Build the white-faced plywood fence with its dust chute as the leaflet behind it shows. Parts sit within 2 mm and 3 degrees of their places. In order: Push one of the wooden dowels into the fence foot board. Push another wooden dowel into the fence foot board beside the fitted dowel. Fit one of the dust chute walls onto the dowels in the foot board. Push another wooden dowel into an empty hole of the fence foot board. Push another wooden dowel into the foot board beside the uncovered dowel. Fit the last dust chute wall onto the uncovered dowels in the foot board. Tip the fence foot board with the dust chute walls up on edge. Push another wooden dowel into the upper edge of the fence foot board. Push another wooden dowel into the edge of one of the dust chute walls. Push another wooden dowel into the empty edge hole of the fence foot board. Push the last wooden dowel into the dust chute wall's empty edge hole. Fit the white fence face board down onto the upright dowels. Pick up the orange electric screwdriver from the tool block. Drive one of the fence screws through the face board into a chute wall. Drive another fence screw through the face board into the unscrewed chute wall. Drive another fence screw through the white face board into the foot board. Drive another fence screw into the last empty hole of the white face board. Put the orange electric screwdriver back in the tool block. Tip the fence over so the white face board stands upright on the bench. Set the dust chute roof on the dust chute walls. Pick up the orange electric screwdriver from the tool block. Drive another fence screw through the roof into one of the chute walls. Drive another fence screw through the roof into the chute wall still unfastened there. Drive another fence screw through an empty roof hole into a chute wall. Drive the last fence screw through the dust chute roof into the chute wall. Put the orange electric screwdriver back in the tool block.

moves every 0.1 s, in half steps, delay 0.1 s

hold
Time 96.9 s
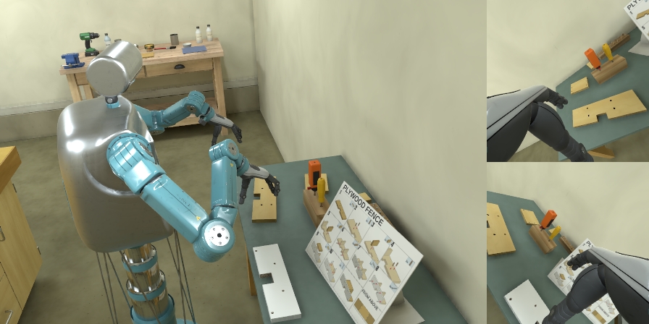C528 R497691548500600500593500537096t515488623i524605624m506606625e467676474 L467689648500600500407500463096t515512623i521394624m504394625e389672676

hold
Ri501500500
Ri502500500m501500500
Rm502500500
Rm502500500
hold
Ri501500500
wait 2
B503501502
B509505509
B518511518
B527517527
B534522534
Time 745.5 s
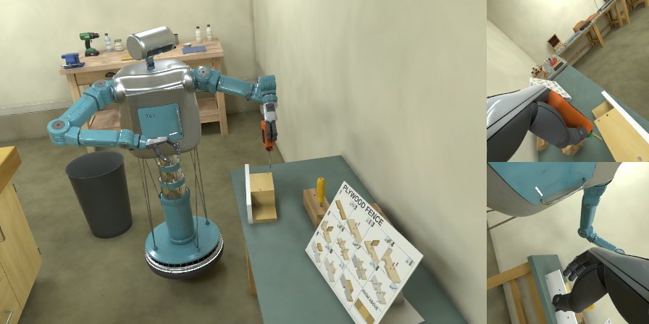C528 R404717679556582488573457553040t515520625i521574625m504575625e290674670 L513688652497600496486503599035t527479624i522427626m502431625e509673742

B558491538
B562491541
B565491543
B565492543
B563492542
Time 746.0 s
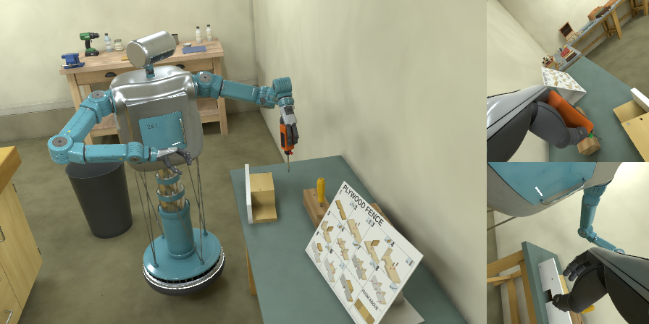C528 R421717651558582496564457564040t515520625i521574625m504575625e309674625 L533688641498600496471503596035t527479624i522427626m502431625e515673729

B561492540
B557492537
B550493533
B542493529
B534494523
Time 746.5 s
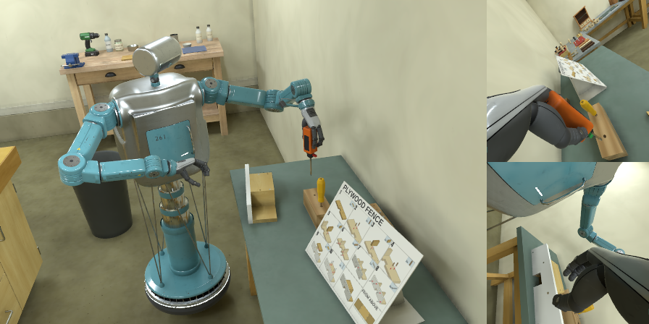C528 R442717625557582505554457572040t515520625i521574625m504575625e335674583 L554688633498600496457503590035t527478624i522427626m502431625e523673717

B525496517
B515498510
B506499504
B505497504
B512492510
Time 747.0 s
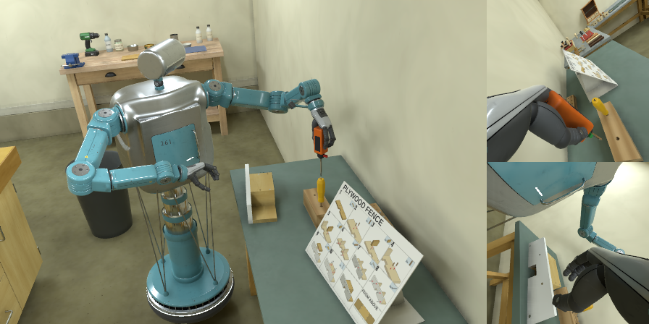C528 R450717617557582508550457575040t515520625i521574625m504575625e347674569 L562688631498600496452503588035t527478624i522427626m502431625e526673713

B522486517
B531480524
Lt500478494m501504498 B538476530
B544473535
B549470538
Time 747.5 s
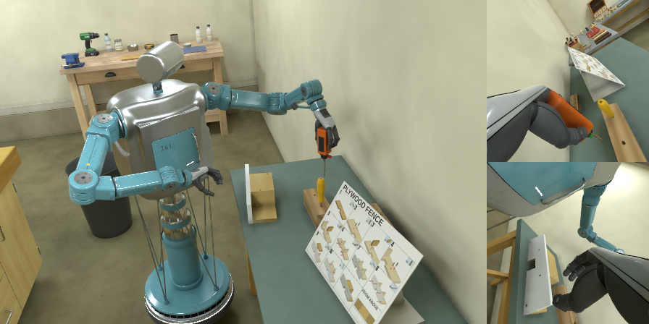C528 R455717606556582512544458579040t515520625i521574625m504575625e356674550 L566688628499600495446503584035t527479624i522427626m502431625e524673707

B553467541
B555466543
B556466544
B556467544
B554468543
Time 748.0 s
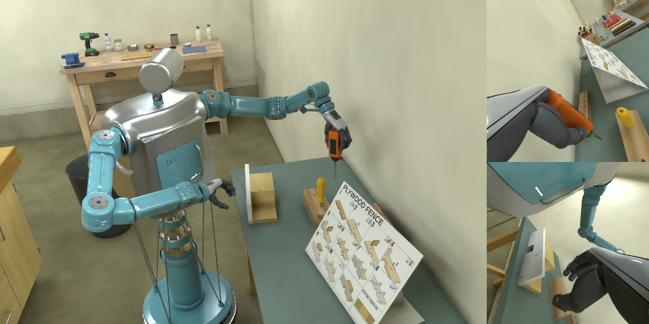C528 R470717582554582521531457585040t515520625i521574625m504575625e381674511 L576688622500600495433503574035t526478624i522427626m502431624e522673693

B551469540
B546471536
B540475532
B533479527
B526484521
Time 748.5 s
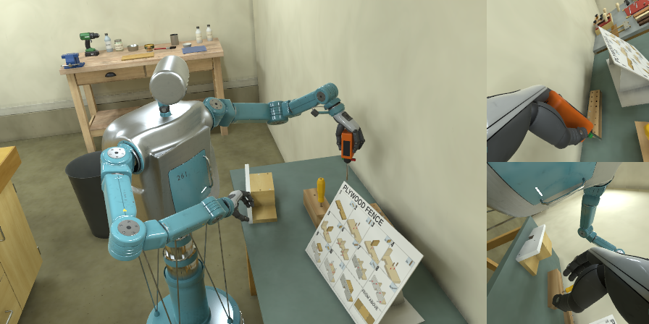C528 R488717562550582529518457589040t515520625i521574625m504575625e410674479 L586688617500600495423503563035t526478624i522427626m502431624e522673680

B518489514
B509494507
B503496503
B504492506
B510484513
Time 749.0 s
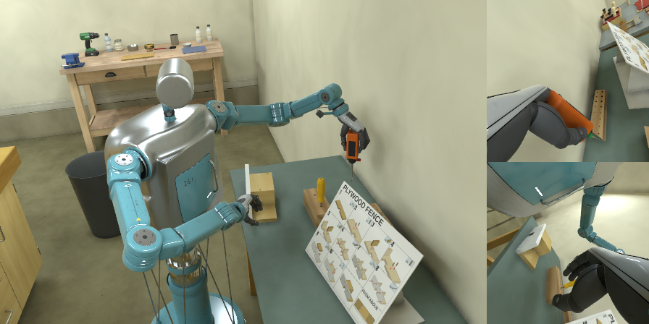C528 R494717557548582532513457589040t515520625i521574625m504575625e420674470 L589688617500600495420503559035t526478624i522427626m502431624e522673676

B517475520
B522467525
B527460531
B531454535
B533450539
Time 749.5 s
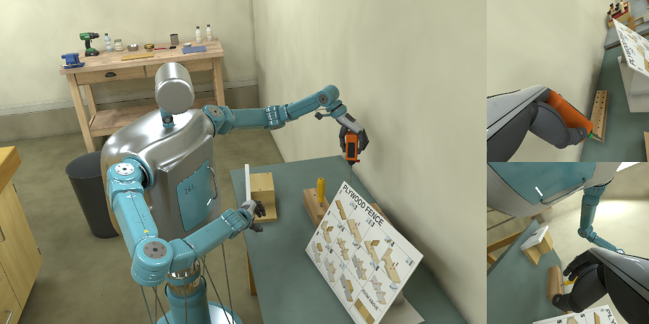C528 R497717546546582535506458590040t515520625i521574625m504575625e431674453 L588688613501600495415503553035t526479624i522427626m502431624e516673667

B535448541
B537447543
B537446543
B536447542
B534450540
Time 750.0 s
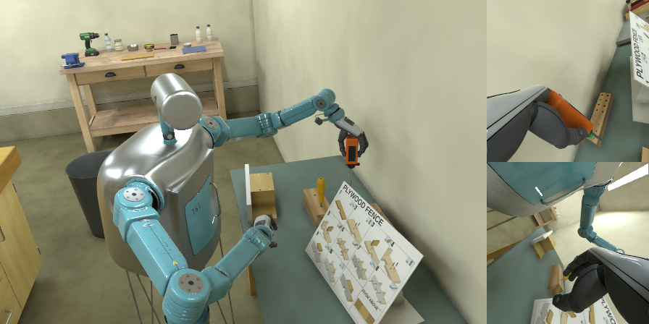C528 R508717525539582542492457590040t515520625i521574625m504575625e457674422 L586688606502600496408503538035t526478624i522427626m502431624e507673647

B532454537
B528458533
B524464528
B519471522
B513479516
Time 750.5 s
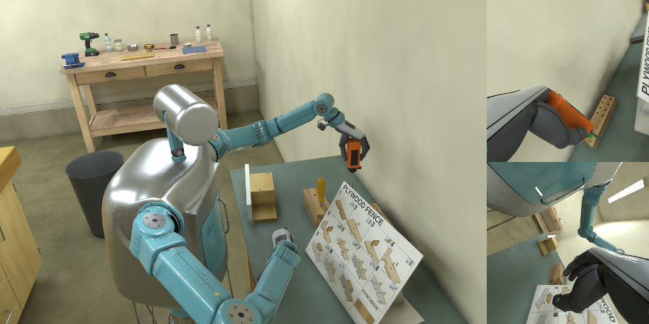C528 R519717508533582547479457588040t515520625i521574625m504575625e483674400 L586688599502600496403503525035t526478624i522427626m502431624e501673629

B508488510
hold
hold
hold
hold
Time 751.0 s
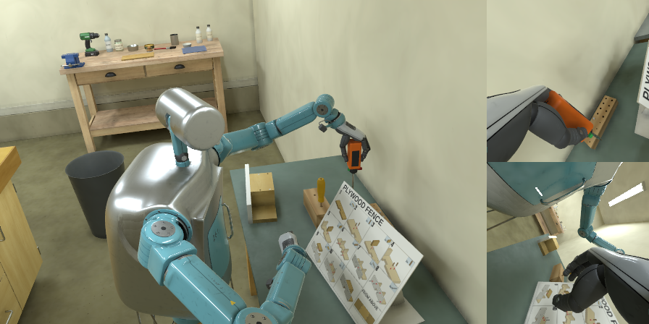C528 R522717505531582548476457587040t515520625i521574625m504575625e490674395 L586688598502600496402503522035t526478624i522427626m502431624e500673625

hold
hold
hold
L516508500500480500500
L533518499498462499500
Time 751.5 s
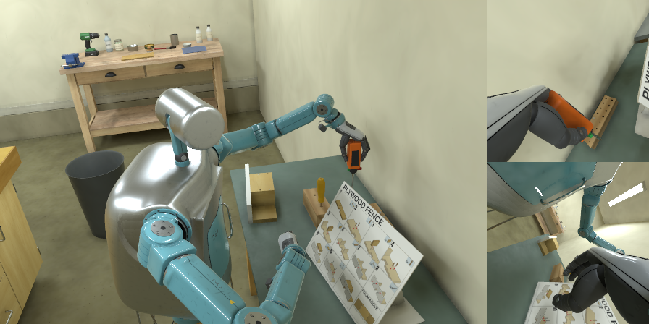C528 R522717505532582548476457587040t515520625i521574625m504575625e490674395 L586688598502600496403503522035t526478624i522427626m502431624e500673625

L543526498498454499500
L544524500498450499500
L544524500498450499500
L545524499500450500500
L545526499500450500500
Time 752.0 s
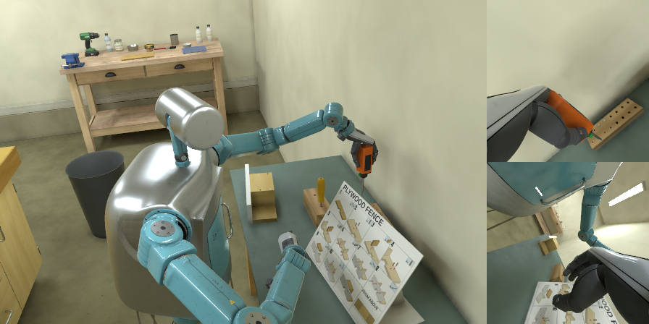C528 R522717505532582548476457587040t515520625i521574625m504575625e490674395 L596694598504600496402503481035t526478624i522427626m502431624e507677618

L543526498498450499500
L542524499498450499500
L542524499501452498500
L540528498501454498500
L533530499500460500500
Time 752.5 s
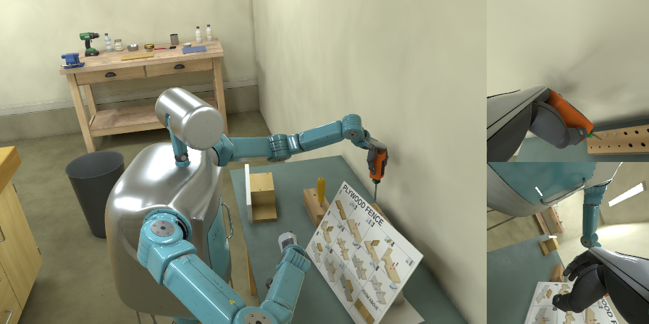C528 R522717505532582548476458587040t515520625i521574625m504575625e490674395 L608702598506600497420503440035t526478624i522427626m502431624e518677603

L521532501500476500500
L509530501
L502524501
L500514500
hold
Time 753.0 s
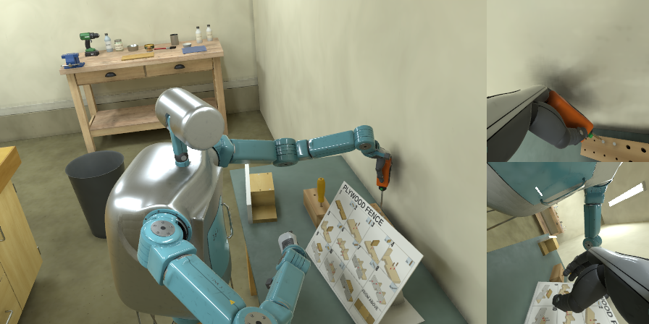C528 R522717505532582548476457587040t515520625i521574625m504575625e490674395 L613710598506600498433502426035t526478624i522427626m502431624e523677595

L499500497
hold
hold
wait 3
L499496502
hold
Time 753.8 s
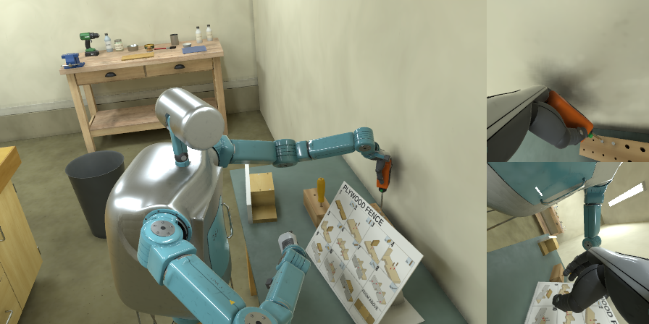C528 R522717505532582548476457587040t515520625i521574625m504575625e490674395 L613711597506600498433503426035t526478624i522427626m502431624e522678595

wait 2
L499500502
L496502502
L496502502
L496500502
hold
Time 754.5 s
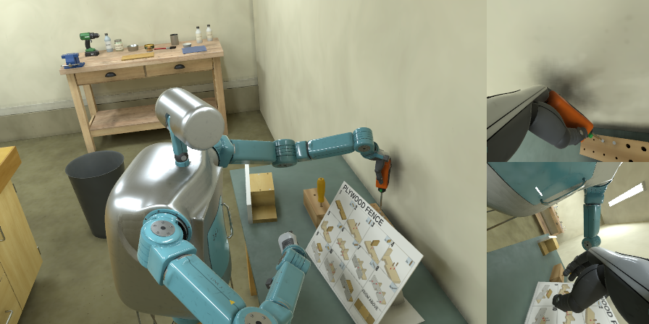C528 R522717505532582548476457587040t515520625i521574625m504575625e490674395 L613711598506600498433503426035t526478624i522427626m502431624e522678595

hold
L500498500
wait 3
L501498498
hold
L499498497
hold
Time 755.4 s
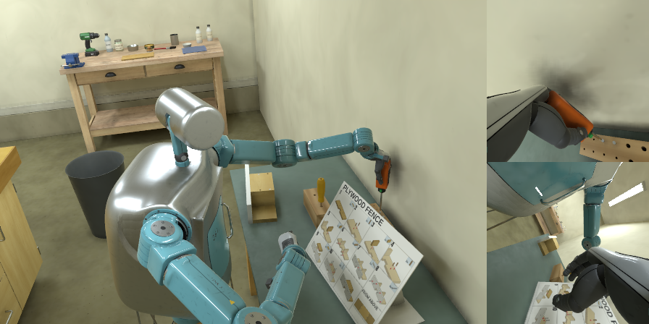C528 R522717505532582548476457587040t515520625i521574625m504575625e490674395 L613712598506600498433503426035t526478624i522427626m502431624e522678595

hold
L500498500
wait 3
L500500500
L500502500
L500504500
L500502500
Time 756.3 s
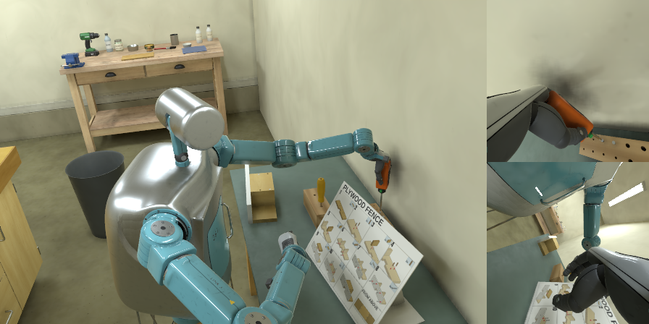C528 R522717505532582548476457587040t515520625i521574625m504575625e490674395 L613712598506600498433503426035t526478624i522427626m502431624e522679595

L500502500
L500504500
L498506499
L498506499
L500506500500498500500
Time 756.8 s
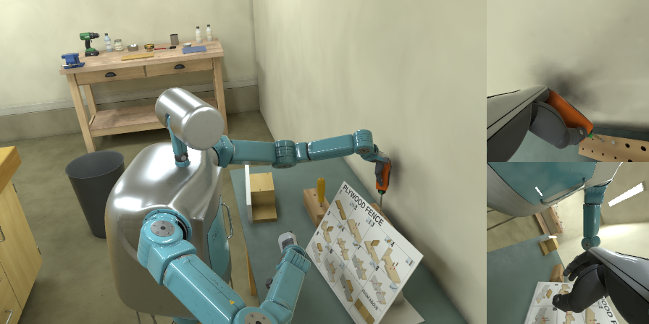C528 R522717505532582548476457587040t515520625i521574625m504575625e490674395 L613713598506600498433503426035t526478624i522427626m502431624e522679595

hold
L500504500500500500500
hold
L500502500
L500500500
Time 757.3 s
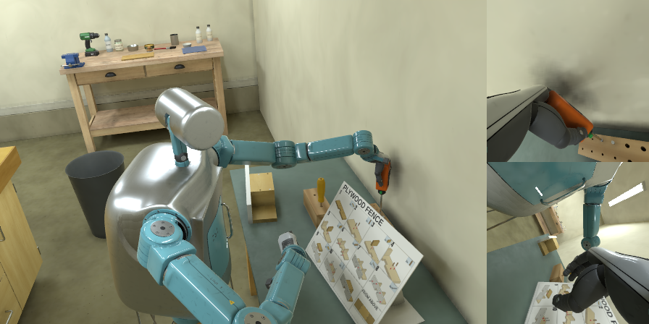C528 R522717505532582548476457587040t515520625i521574625m504575625e490674395 L613714598507600498433503426035t526478624i522427626m502431624e522679595

L500498500
hold
hold
L500488500
L500474500
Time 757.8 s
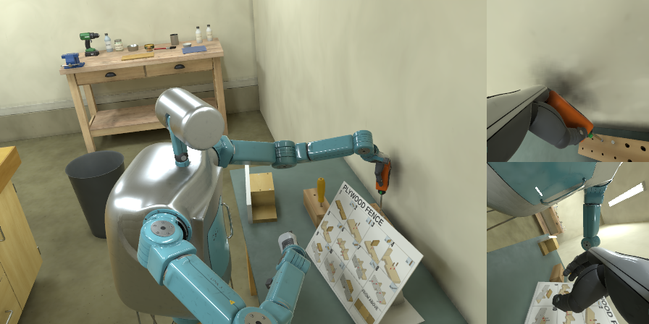C528 R522717505532582548476457587040t515520625i521574625m504575625e490674395 L613714598506600498433503426035t526478624i522427626m502431624e522679595

L500456500
L498446499
L496440502
L489436507498502499500e501474519
L460448525489506498500e474494556
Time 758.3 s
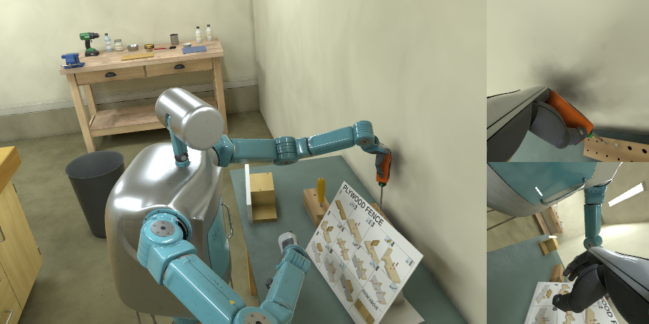C528 R522717505532582548476457587040t515520625i521574625m504575625e490674395 L612703598507600498433503426035t526478624i522427626m502431624e523675596

L428462544480512498500e443516589
L408472557479516497500e423522603
L405476560481518493500e411516601
L406480558485518494500e402506596
L407482559488516493500
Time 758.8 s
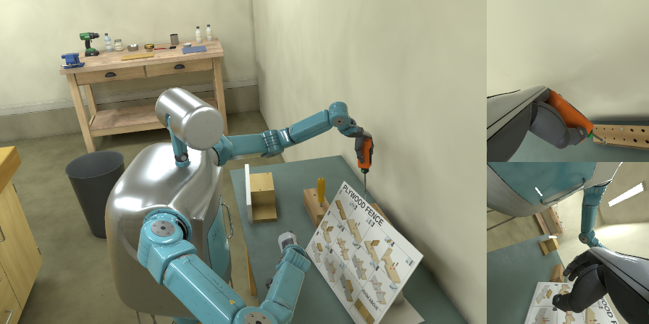C528 R522717505531582548476457587040t515520625i521574625m504575625e490674395 L595694608509598484425496434035t526478624i522427626m502431624e508677617

L416486555491514495500
L429488549494514494500e401460565
L438490542496512495500
L446488536500510496500e421454539
L455488529503510495500e445494519
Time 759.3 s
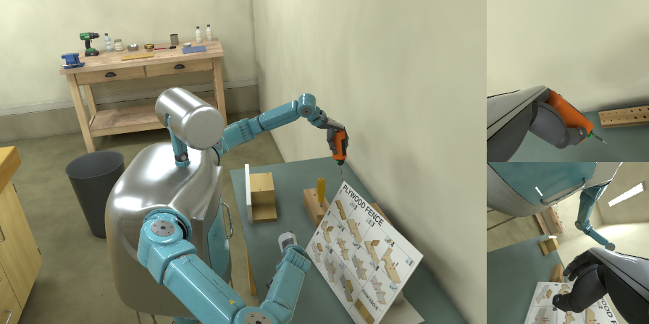C528 R522717505532582548476457587040t515520625i521574625m504575625e490674395 L574690622512596476417496444035t526478624i522427626m502431624e481670636

L459490530503508495500e463532504
L456490535502508497500
L442484547508508495500
L424480558515510495500
L413480565518510497500
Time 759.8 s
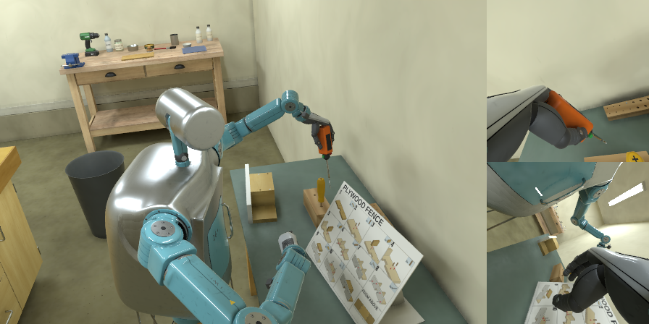C528 R522717505531582548476457587040t515520625i521574625m504575625e490674395 L562688631515596478413502452035t526478624i522427626m502431624e470678637

L410482566517510498500
L411484564518508501500
L411486561516506505500
L410488558512504507500
L409490556509502508500
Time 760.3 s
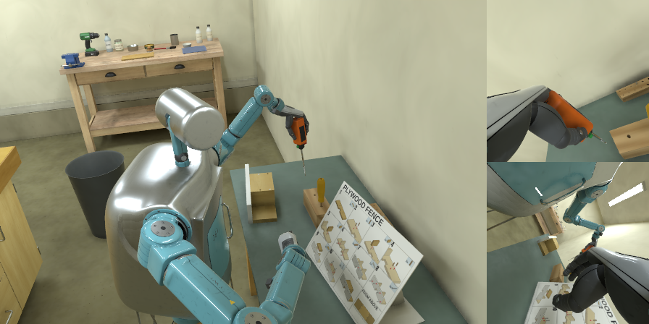C528 R522717505531582548476457587040t515520625i521574625m504575625e490674395 L539684648515598492409511460035t526479624i522427626m502431624e460690633

L408494557507500509500e459500499
L408496557503500511500e440482507
L412498555501500510500e432472509
L422500549501500510500e433470507
L448510532e453484500
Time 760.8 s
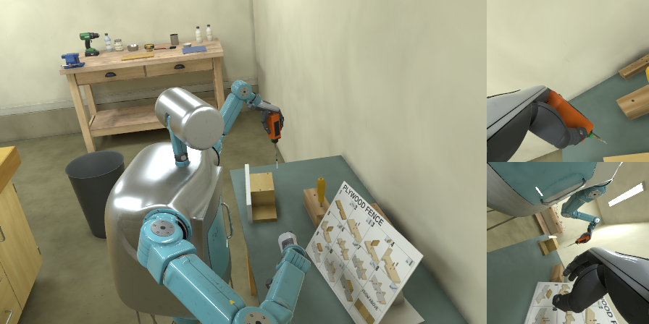C528 R522717505532582548476457587040t515520625i521574625m504575625e490674395 L514683664508600496408506461035t526478624i522427626m502431624e447689633

L477520515e476504493
L495522504e489512491
L499516502
L497506501
hold
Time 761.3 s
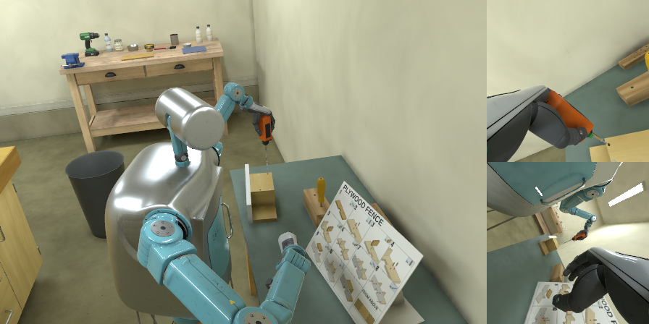C528 R522717505532582548476457587040t515520625i521574625m504575625e490674395 L507688668505600497408503461035t526478624i522427626m502431624e440689632

L500498500
hold
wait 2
L502508497
L504516493502500501500
L503516495
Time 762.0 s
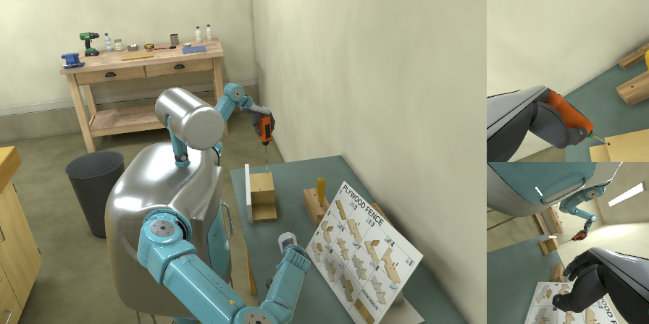C528 R522717505532582548476457587040t515520625i521574625m504575625e490674395 L507689668505600497408503461035t526478624i522427626m502431624e440690632

L501508498
L500506500
L500508500
L500514500
L500518500
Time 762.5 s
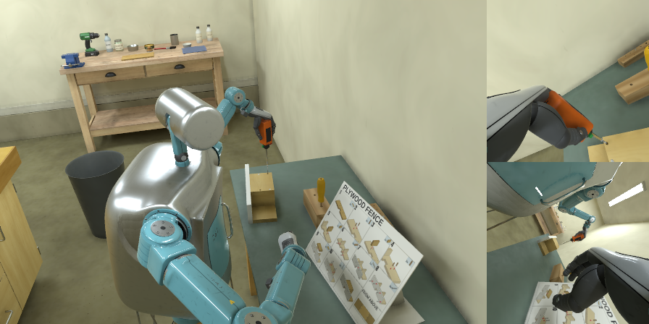C528 R522717505532582548476457587040t515520625i521574625m504575625e490674395 L508692668505600497408503461035t526478624i522427626m502431624e439691631

L500518500
L500518500
L498514499
L498510499
L498512499
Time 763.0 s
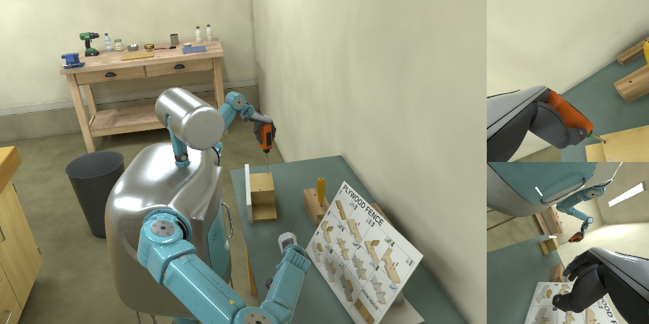C528 R522717505532582548476457587040t515520625i521574625m504575625e490674395 L508697668505600497408503461035t526478624i522427626m502431624e438694629

L498516499499500502500
L497522501
L497524501
L497524501t491478495i499517496m502504499
hold
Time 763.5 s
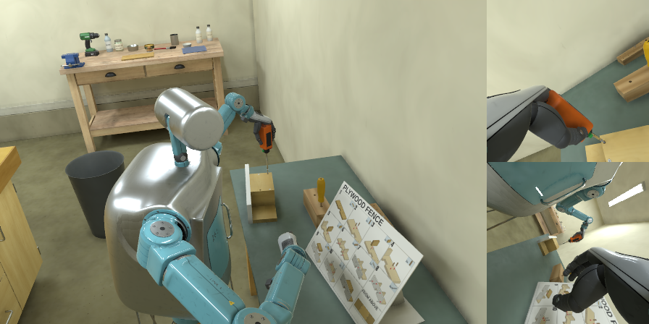C528 R522717504532582548476457587040t515520625i521574625m504575625e490674395 L508697667505600498408504461035t527478624i522427626m502431624e437694628

L496524502
hold
hold
L498524503
Lt495465488i499525492m501509497
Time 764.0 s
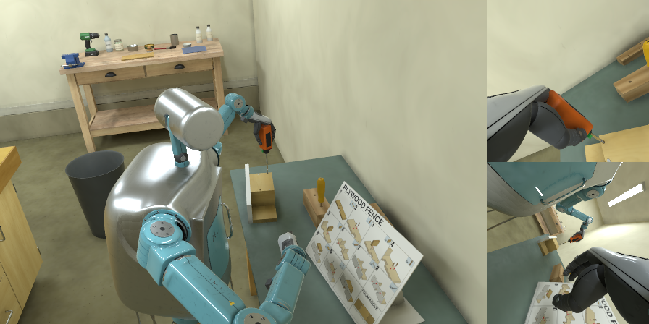C528 R522717504532582548476457587040t515520625i521574625m504575625e490674395 L508698667506600498408504461035t524479624i522427626m504430624e437695628

L498524503t497454479i498533487m501514495
L498524503t498453478
L498524503i500533487
L497526505
hold
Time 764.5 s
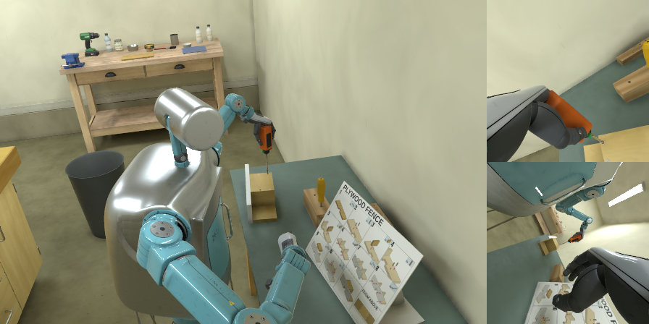C528 R522717504532582548476457587040t515520625i521574625m504575625e490674395 L508698667506600497408504461033t525477624i515428625m503431624e437695628

L498526503
L498526503
hold
L497526505
L498528503
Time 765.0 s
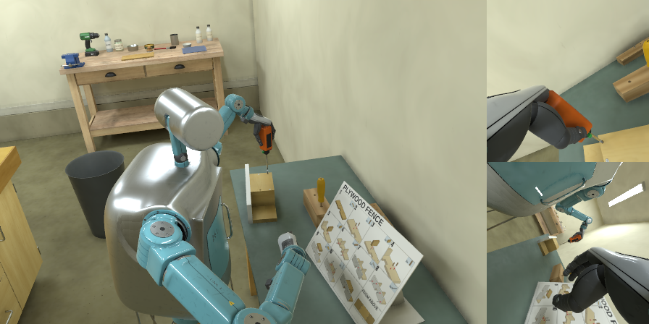C528 R522717504532582548476457587040t515520625i521574625m504575625e490674395 L508699667506600497408504460033t526477624i516428625m503431624e437695628

hold
L498528503
L497528505
L497528505
L498528503
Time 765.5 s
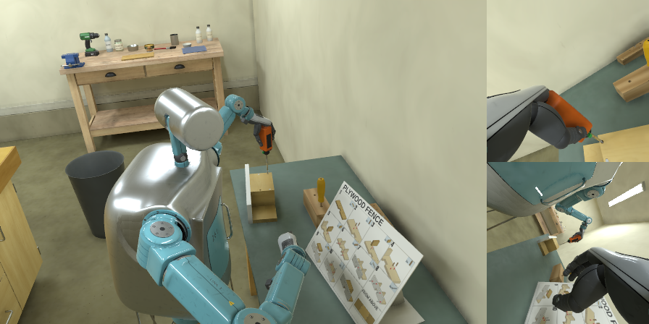C528 R522717504532582548476457587040t515520625i521574625m504575625e490674395 L508699667506600497408504460033t526477624i516428625m503432624e437695628

L498530503
hold
hold
L497530505
hold
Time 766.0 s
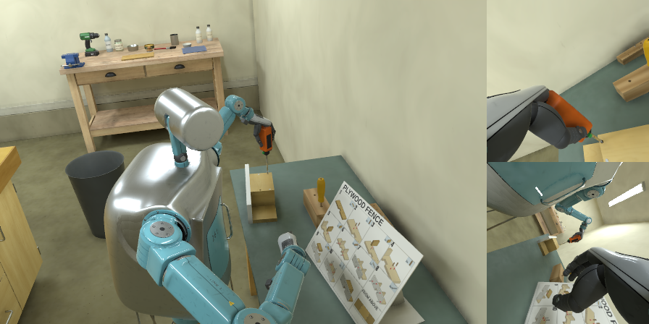C528 R522717504532582549476457587040t515520625i521574625m504575625e490674395 L508700667506600497408504460032t526477624i516428625m503432624e437696627

L498530503
L498530503
L498530503
L498530503
L498532503
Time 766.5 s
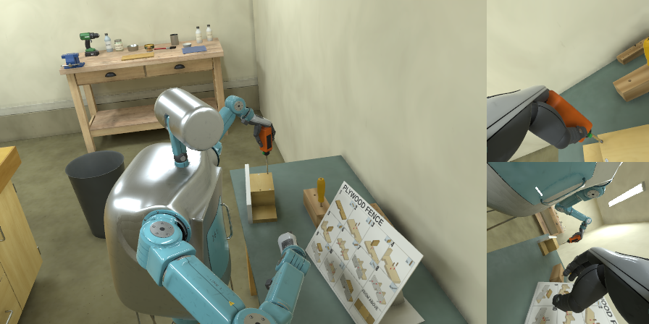C528 R522717504532582549476457587040t515520625i521574625m504575625e490674395 L508700667506600497408504460032t527477624i516428625m503432624e437696627

hold
hold
hold
hold
hold
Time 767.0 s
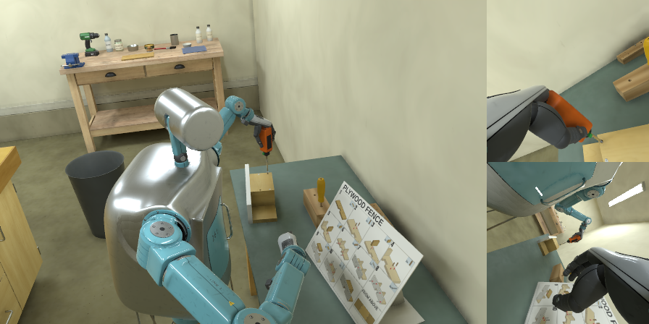C528 R522717504532582549476457587040t515520625i521574625m504575625e490674395 L508701667506600497408504460032t527477624i515428625m503432624e437696627

hold
L497530505
L497532505
L496534502
hold
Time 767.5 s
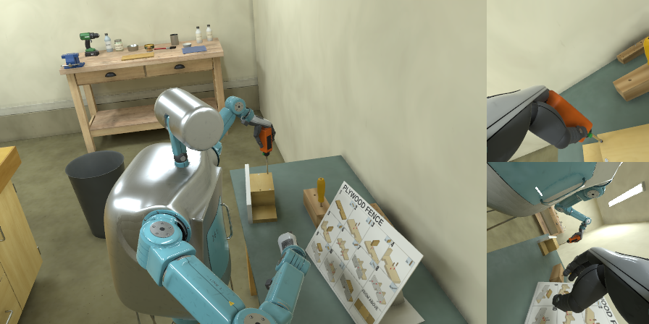C528 R522717504532582549476457587040t515520625i521574625m504575625e490674395 L508701667506600497408504460032t527477624i515428625m503432624e436696627

L498534503
hold
L497534505
hold
hold
